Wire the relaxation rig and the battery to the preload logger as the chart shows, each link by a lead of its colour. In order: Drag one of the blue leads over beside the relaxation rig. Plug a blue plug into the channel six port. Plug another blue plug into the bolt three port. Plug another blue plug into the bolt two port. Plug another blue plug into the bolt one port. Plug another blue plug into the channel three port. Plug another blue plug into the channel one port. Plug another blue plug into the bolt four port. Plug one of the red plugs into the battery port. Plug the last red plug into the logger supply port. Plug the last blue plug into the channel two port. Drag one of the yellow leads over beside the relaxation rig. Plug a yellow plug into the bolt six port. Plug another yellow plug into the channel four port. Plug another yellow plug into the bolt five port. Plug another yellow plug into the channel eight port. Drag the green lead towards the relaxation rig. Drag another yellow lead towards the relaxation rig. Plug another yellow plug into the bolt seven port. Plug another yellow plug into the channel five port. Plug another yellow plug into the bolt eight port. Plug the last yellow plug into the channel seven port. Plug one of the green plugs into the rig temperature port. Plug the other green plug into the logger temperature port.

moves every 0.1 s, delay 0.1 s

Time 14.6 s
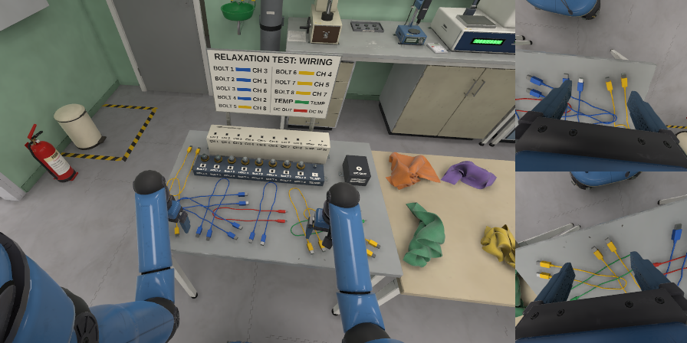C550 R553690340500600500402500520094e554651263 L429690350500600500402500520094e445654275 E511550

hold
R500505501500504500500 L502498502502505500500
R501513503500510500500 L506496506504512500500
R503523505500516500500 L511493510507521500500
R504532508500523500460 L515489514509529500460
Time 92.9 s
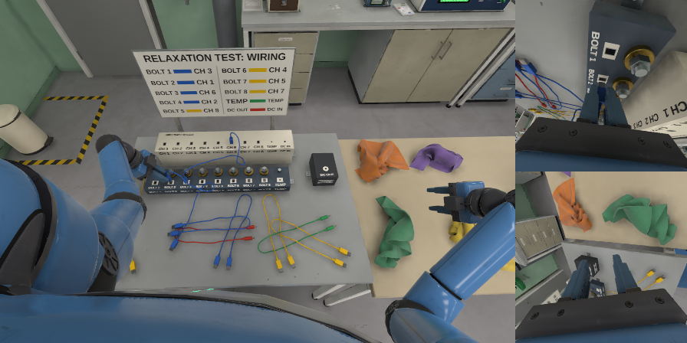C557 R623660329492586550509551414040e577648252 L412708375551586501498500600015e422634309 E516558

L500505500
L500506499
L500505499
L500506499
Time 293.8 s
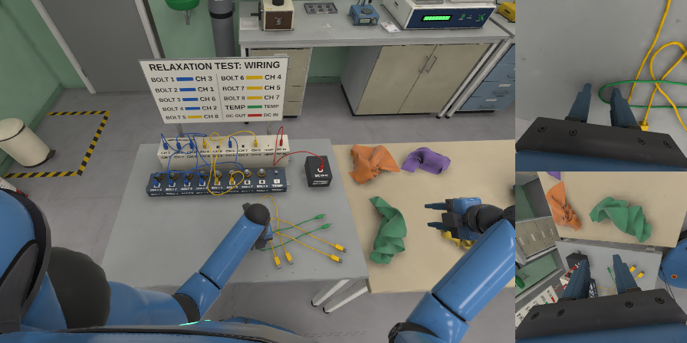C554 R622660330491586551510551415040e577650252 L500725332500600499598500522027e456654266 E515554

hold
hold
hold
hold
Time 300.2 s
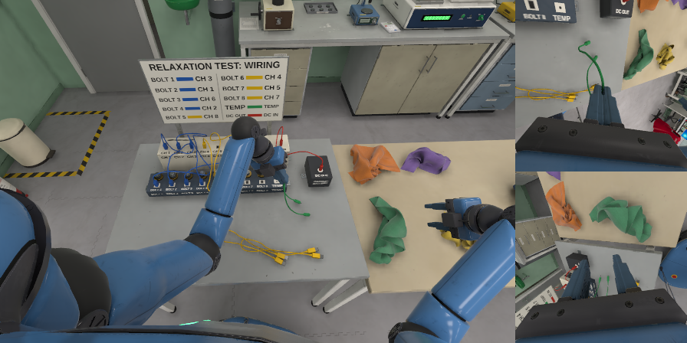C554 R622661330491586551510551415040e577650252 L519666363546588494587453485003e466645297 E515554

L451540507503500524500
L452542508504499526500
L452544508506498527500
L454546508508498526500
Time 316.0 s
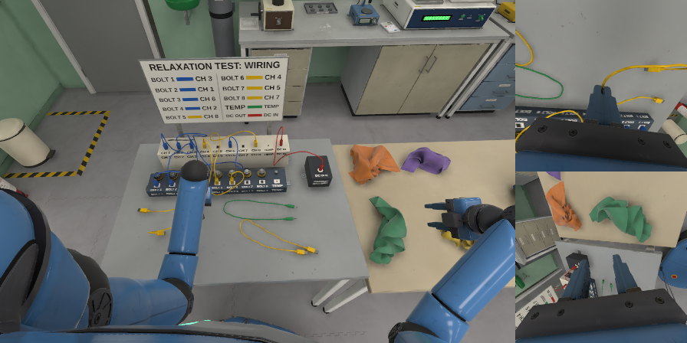C554 R622660330491586551510551415040e577650252 L449702354486599499401486494003e451654275 E515554

L533544503501499489500
L527537503501499491500
L518529503
L510521501501500498521
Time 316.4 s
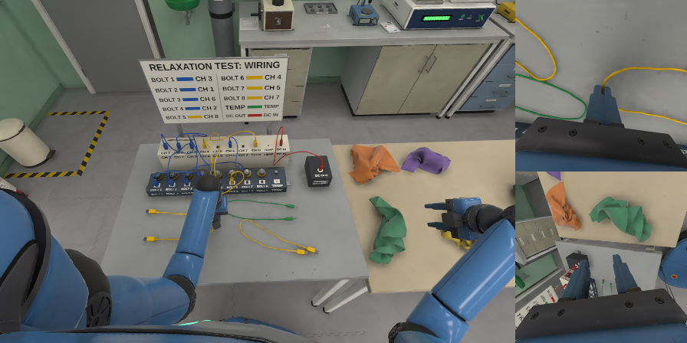C554 R622660330491586551510551415040e577650252 L462721355499600499400499493003e453653276 E515554

L505511501
hold
hold
hold
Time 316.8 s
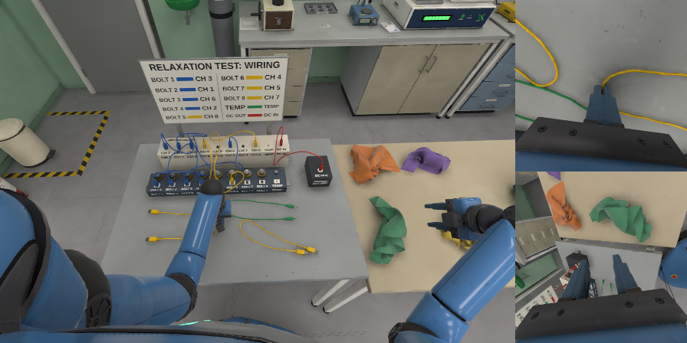C554 R622660330491586551510551415040e577650252 L464725355500600500400500493009e453653277 E515554

hold
hold
hold
L500487500
L499472500
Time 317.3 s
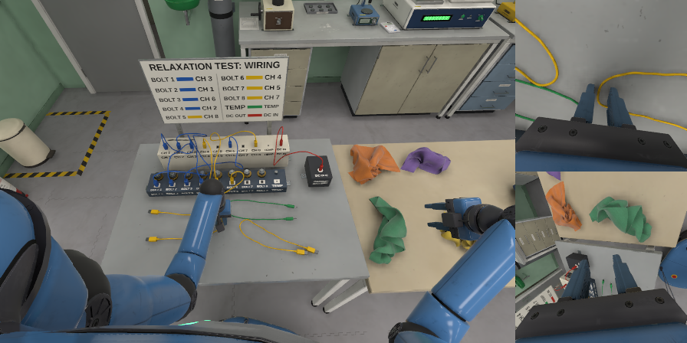C554 R622660330491586551510551415040e577650252 L464725355500600500400500493024e453653277 E515554

L500457500
L499448499500501500512
L491452496498507504500
L481463493495516509500
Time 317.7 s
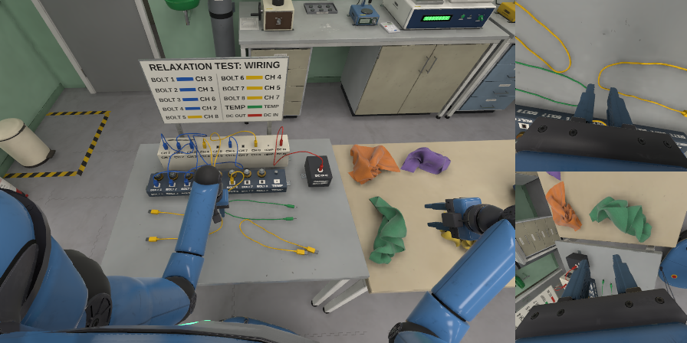C554 R622660330491586551510551415040e577650252 L464705355499600500400500495024e453653276 E515554

L472483491491523513500
L466502490489527516500
L464511489487529516500
L464514488486530516500
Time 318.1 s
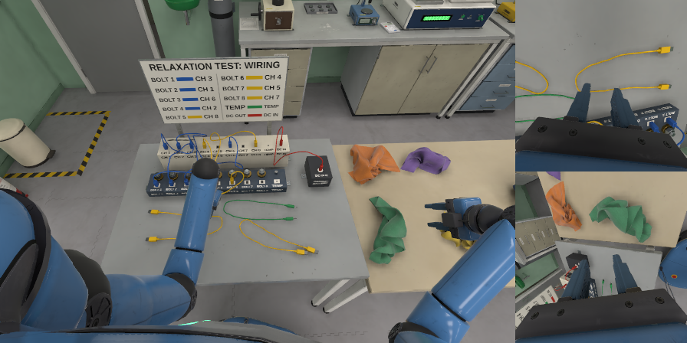C554 R622660330491586551510551415040e577650252 L451700351478597491407482531036e453653277 E515554

L464515488486530516500
L465514488485529516500
L465513488484528516500
L466513488484529516500
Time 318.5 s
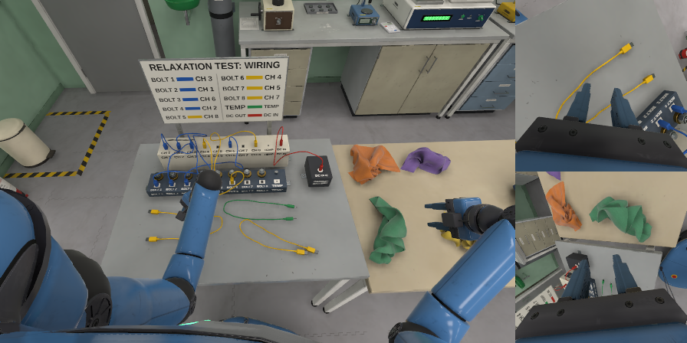C554 R622660330491586551510551415040e577650252 L437705346454588486431475568036e453653275 E515554

L467512488483529516500
L469511489482527515500
L473510490484524513500
L478509492487520511500
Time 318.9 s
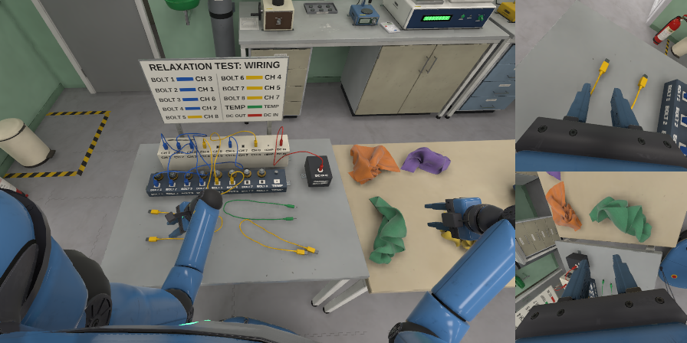C554 R622660330491586551510551415040e577650252 L421711341429570491475487596036e452654269 E515554

L484507494490515509500
L489505496493511506500
L495503497496506503500
hold
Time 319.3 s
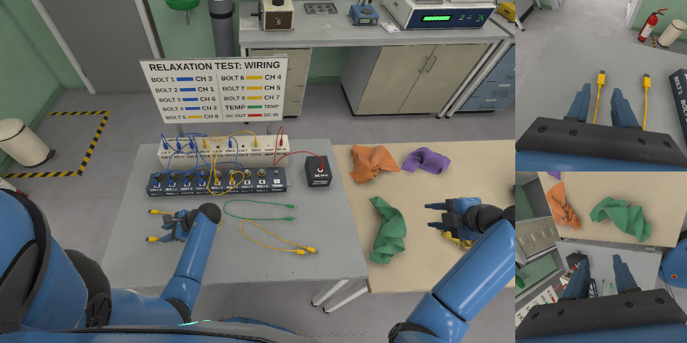C554 R622660330491586551510551415040e577650252 L415714338420560498497499600036e451655264 E515554

hold
L489507500500501502490
L478514501499501503500
L476516500
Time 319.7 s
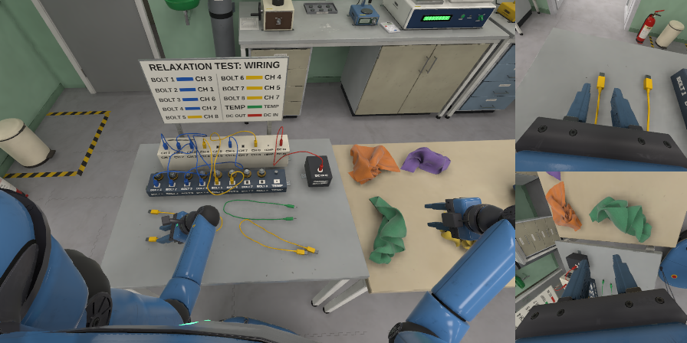C554 R622660330491586551510551415040e577650252 L411716338419558498498500600036e451655264 E515554

L479515500
L483513500
L489509500
L495504499
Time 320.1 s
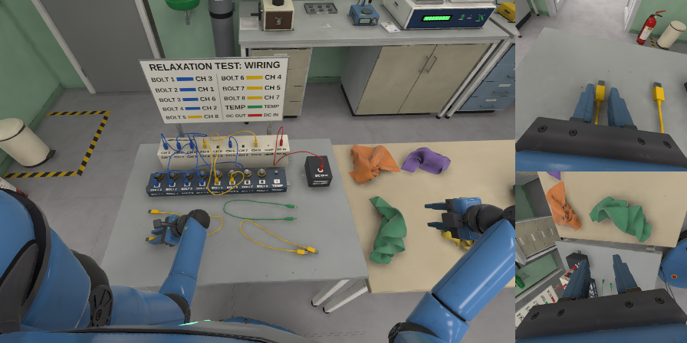C554 R622660330491586551510551415040e577650252 L403723338418558498498501600026e451655267 E515554

hold
hold
L500500500500500500474
L500500500
hold
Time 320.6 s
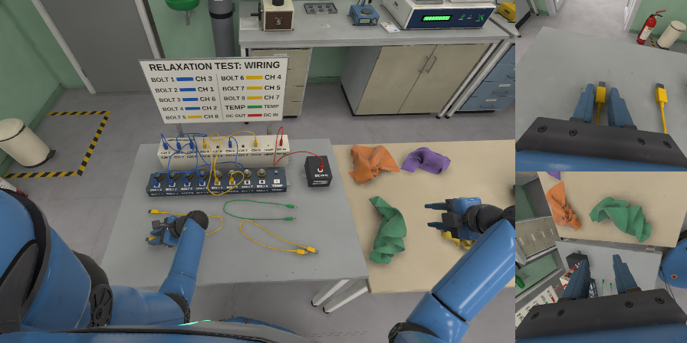C554 R622660330491586551510551415040e577650252 L402723338418558498498500600026e450655267 E515554

hold
hold
hold
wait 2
L500486500
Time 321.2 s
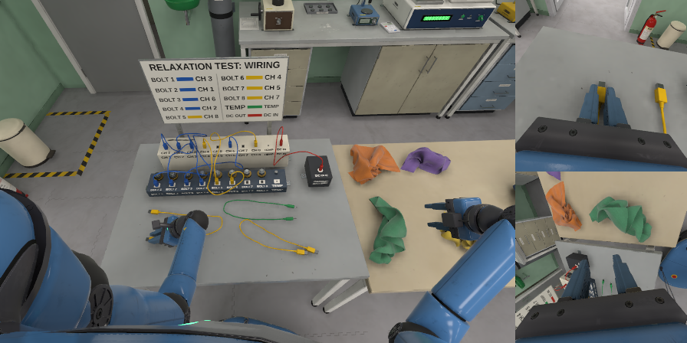C554 R622660330491586551510551415040e577650252 L402723338418558498498500600015e450655267 E515554

L502472501501499498500
L516465507503496487500
L531462513505493476500
L541465517506492468500
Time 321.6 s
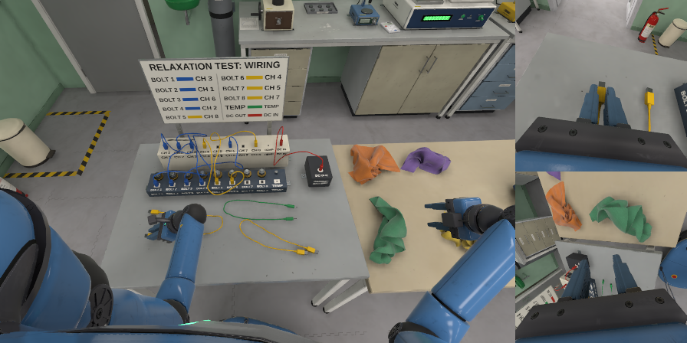C554 R622660330491586551510551415040e577650252 L405713340424565498495498600015e451655264 E515554

L545470518507492464500
L546472517507492463500
L546472516507493463500
L546470515508495463500
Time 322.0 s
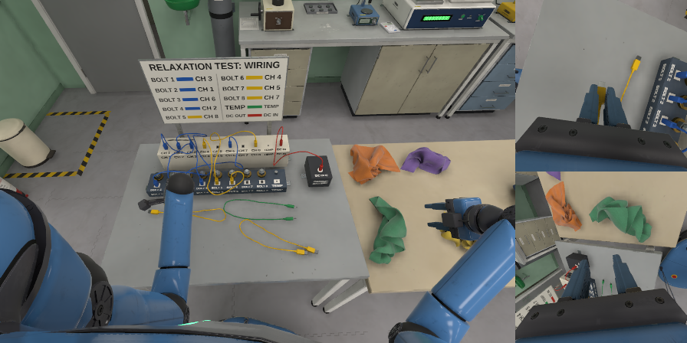C554 R622661330491586551510551415040e577650252 L424699347466594499482494598015e450655268 E515554

L547468514509495463500
L547466513508495463500
L545466512507496463500
L539469510507497468500
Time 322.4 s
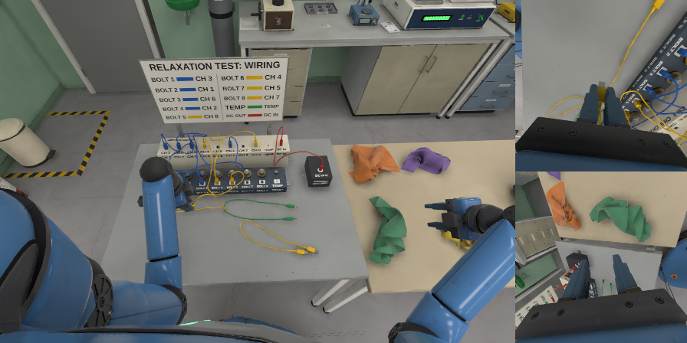C554 R622660330491586551510551415040e577650252 L445685353519598511471495596015e448654272 E515554

L529476508505497476500
L516487504502498486500
L505495502
hold
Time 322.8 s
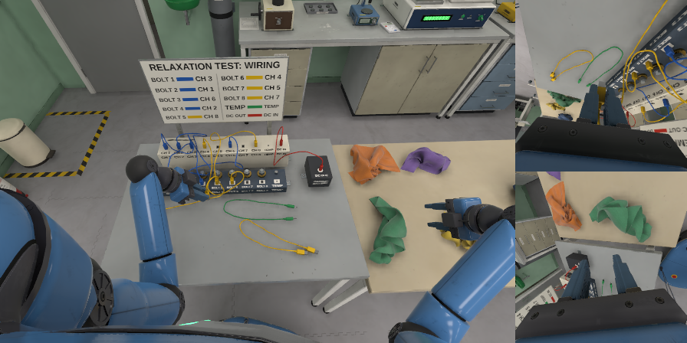C554 R622660330491586551510551415040e577650252 L458675356551584519467500594015e447654272 E515554

hold
B501500499
B504504493
B511509483
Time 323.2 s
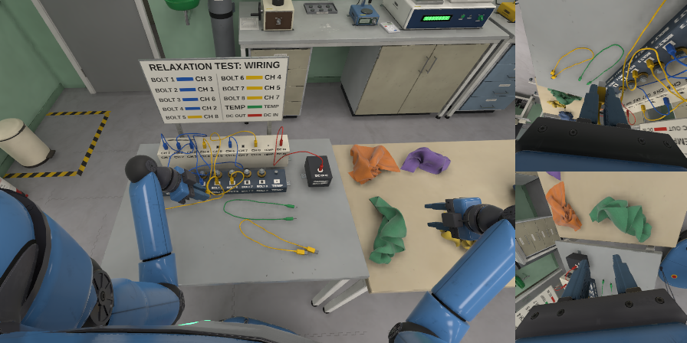C554 R622660330491586551510551415040e577650252 L458675356552583519466500594015e447654273 E515554

B518515472
L499502503500500499500 B525520463
B530524455
B533526451
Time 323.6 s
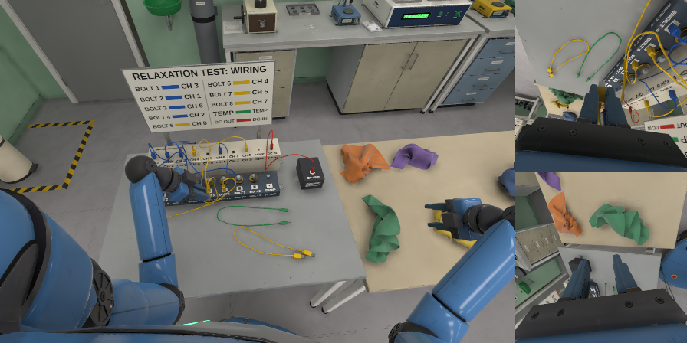C553 R622660331491586551510552415040e576650254 L458675357552583519466499594015e446654274 E515554

B532526451
B530524454
B527521459
B521517466
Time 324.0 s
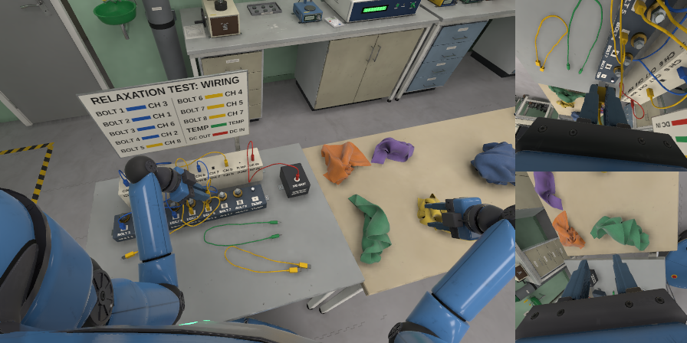C554 R622660330491586551510551415040e578650251 L458675356553583519466500594015e447654271 E515554

B514512477
B506506490
hold
hold
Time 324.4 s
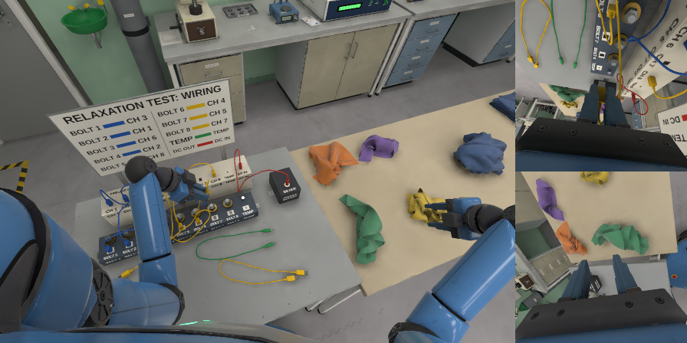C554 R622661330491586550510551415040e577650251 L458675355553583519466500594015e447654271 E515554

hold
hold
hold
hold
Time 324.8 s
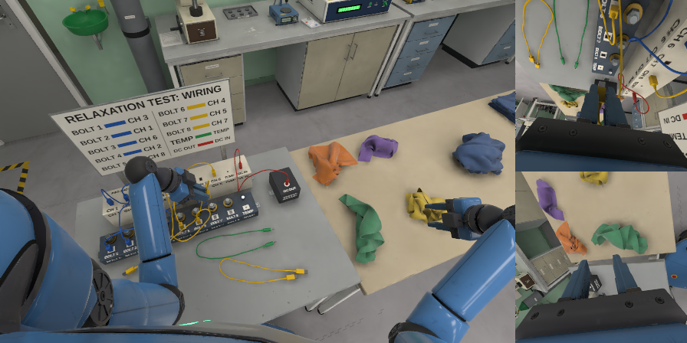C553 R622660331491586551510552415040e577650253 L458675356553583519466499594015e447654273 E515554

hold
hold
hold
L501511498
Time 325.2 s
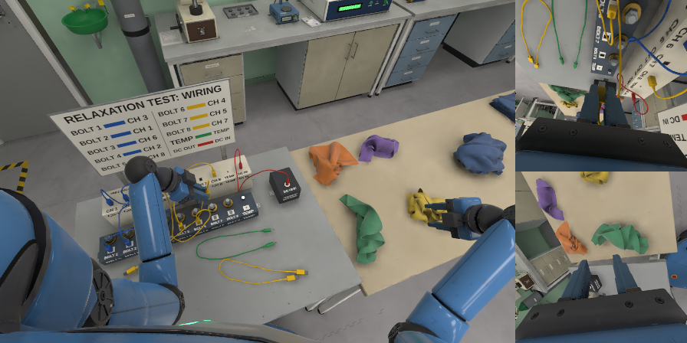C554 R622661330491586551510551415040e577650252 L458675356553583519466500594015e447654272 E515554

L501527499
L501542500
L501551500
L500550500
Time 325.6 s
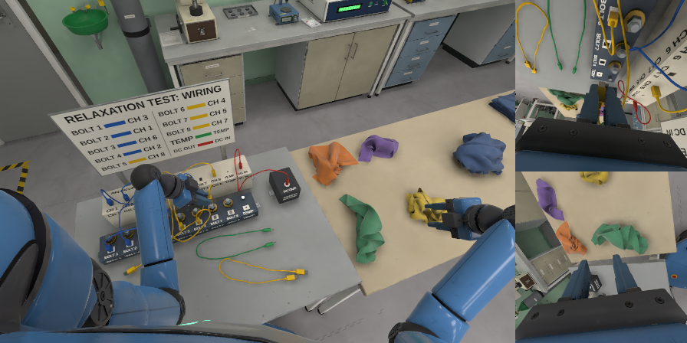C554 R622660330491586551510551415040e577650252 L458686356553583519467500594015e447654269 E515554

L500542500
L500531499
L500522499
L499511499
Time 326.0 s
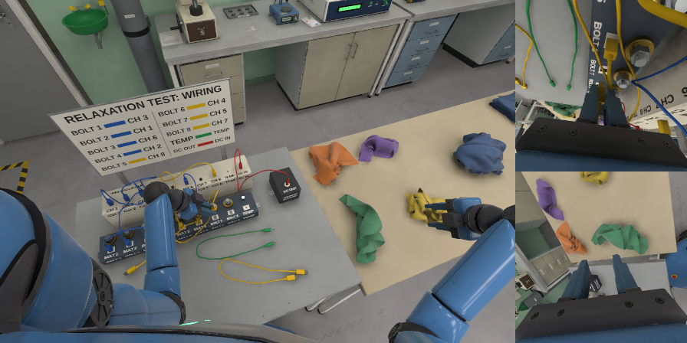C554 R622660330491586551510551415040e577650252 L459705356553583519467500594015e448655267 E515554

L500503499
L500500500
hold
hold
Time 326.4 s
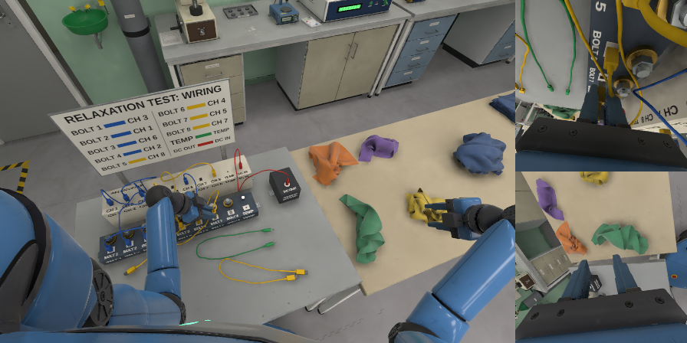C554 R622660330491586551510551415040e577650252 L459708356553583519466500594015e448655267 E515554

hold
L500501500
L499503501
L499505501
L500506500
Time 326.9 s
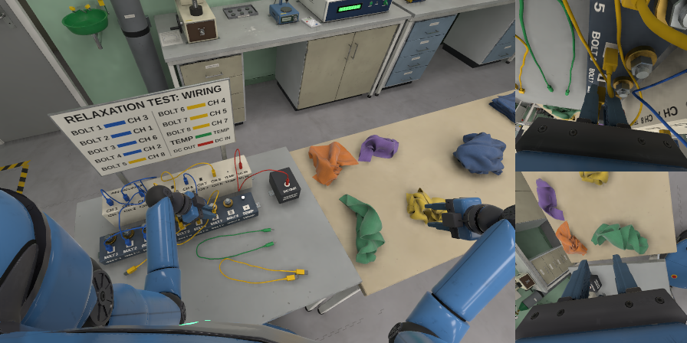C554 R622660330491586551510551415040e577650252 L458709356553583519466500594015e448655268 E515554

L500505500
L500505500
L500505500
L500506500
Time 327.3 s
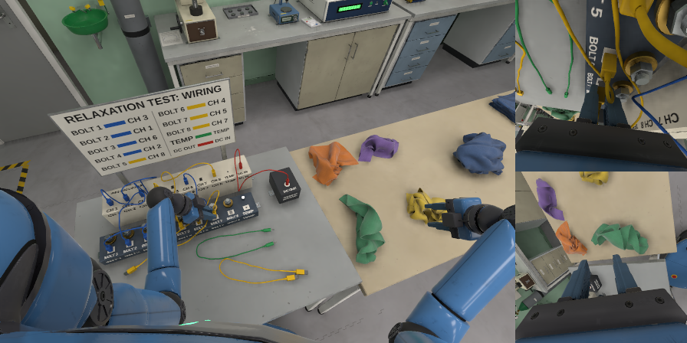C554 R622660330491586551510551415040e577650252 L458711356553583519466500594015e448654268 E515554

L500507500
L500508500499501500500
L500509500
L500511500
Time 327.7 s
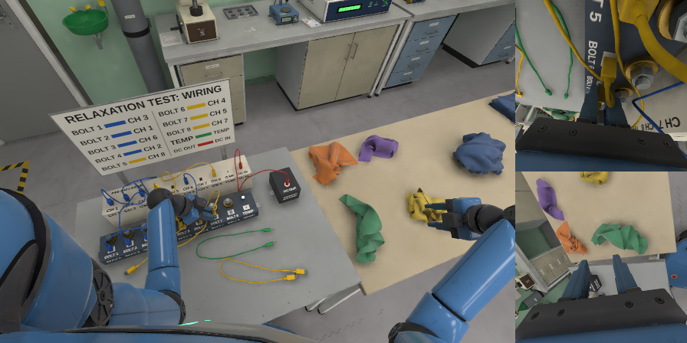C553 R622660331491586551510552415040e577650253 L458712357554582519467500594015e448654269 E515554

L500512500
L501510500
L501508500
L501505500
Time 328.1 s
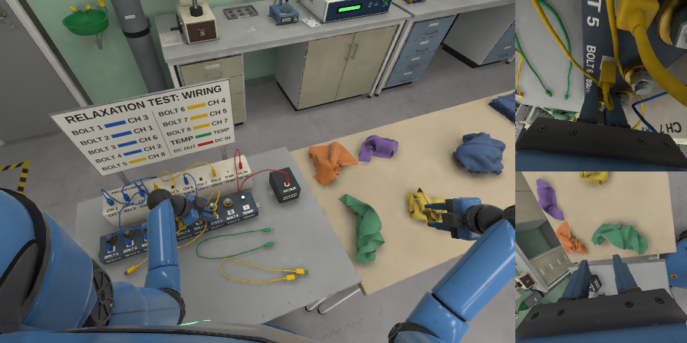C553 R622660331491586551510552415040e577650253 L458714357555582519467500595015e447654270 E515554

L501503500
L501500500
L501499500
hold
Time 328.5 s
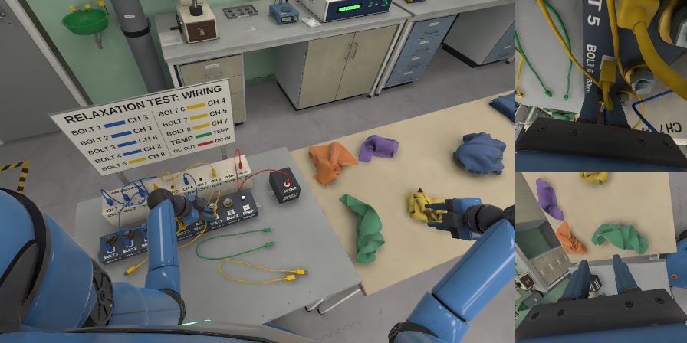C554 R622660330491586551510551415040e577650252 L458713356554582518467500594015e448654269 E515554

hold
L500499500500500500513
L499500501
hold
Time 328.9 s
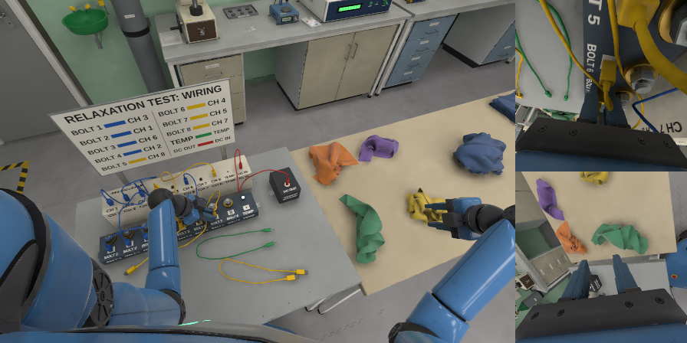C554 R622660330491586551510551415040e577650252 L458713356553583518467500594015e448654269 E515554

hold
hold
hold
hold
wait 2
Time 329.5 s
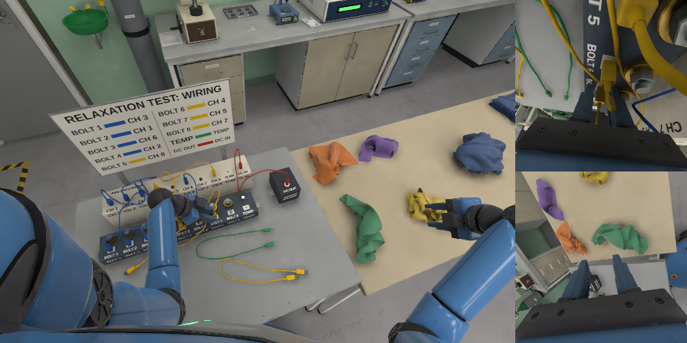C554 R622660331491586551510551415040e577650253 L458713356553583518467501595027e448654269 E515554

L493489500
L486475497
L484461487499500502500
L486452476498499505508
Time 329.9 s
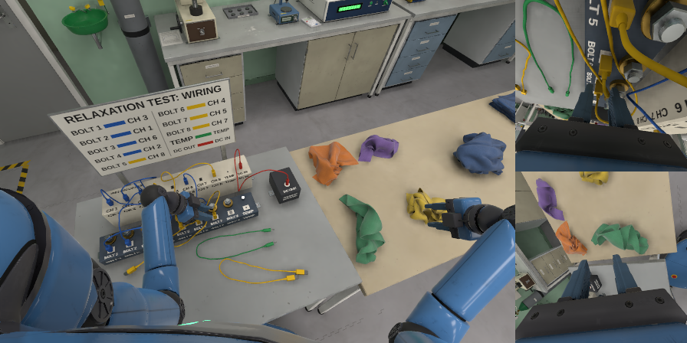C554 R622661330491586551510551415040e577650252 L454706355553583518467500594028e447654268 E515554

L491452465497498510500
L495460457496498514500
L490482452493498520500
L480504452489499525500
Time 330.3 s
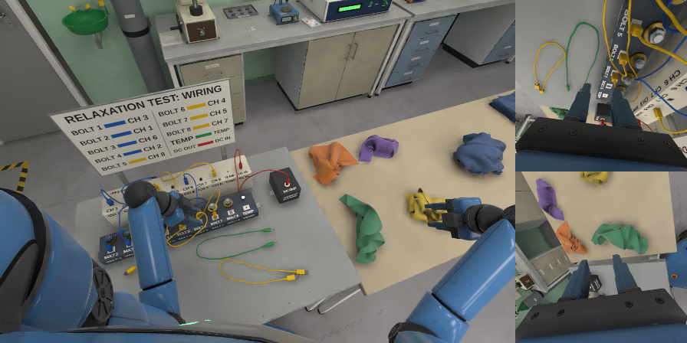C554 R622660331491586551510551415040e577650253 L450687339536592516464498593036e451655258 E515554

L467522460486501528500
L457531469483502531500
L453532472481502533500
L452530474482503534500
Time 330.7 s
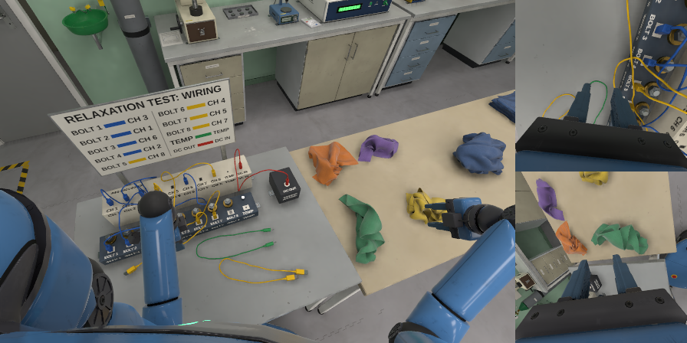C554 R622660330491586551510551415040e577650253 L434697323493600494465503594036e452654249 E515554

L452528480484504535500
L453526487487505535500
L459522493492506532500
L465518496496507528500
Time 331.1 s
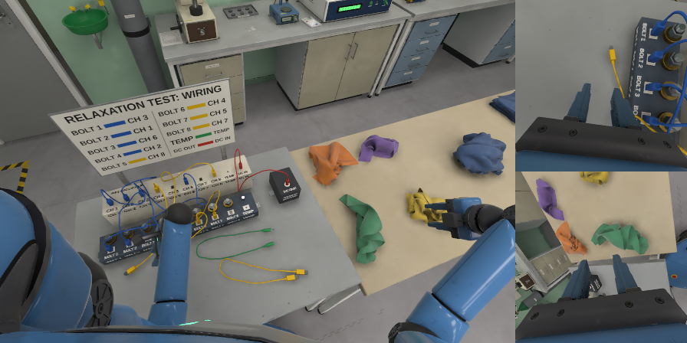C554 R622660330491586551510551415040e577650252 L416708315451584477467507594036e451655250 E515554

L474514498498506521500
L482509499499505515500
L491504500500504508500
hold
